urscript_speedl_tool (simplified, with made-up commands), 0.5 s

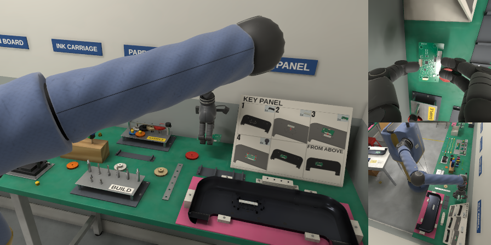R 122 602 1054, 11 98 16, -25 18 -95, 43, tips 0 -33 159, 15 32 160, -15 32 160. Base. Camera 680, 1 45 89, 100 -2 0

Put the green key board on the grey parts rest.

speedl(in_tool([0.083, 0.131, -0.084, 0.67, 0.33, -0.02]), a=5)
rq_move(208)
set_thumb([0.000, 0.000, 0.000])
set_index([0.000, 0.000, 0.000])
set_middle([0.000, 0.000, 0.000])
set_base([0.000, 0.000, 0.002])
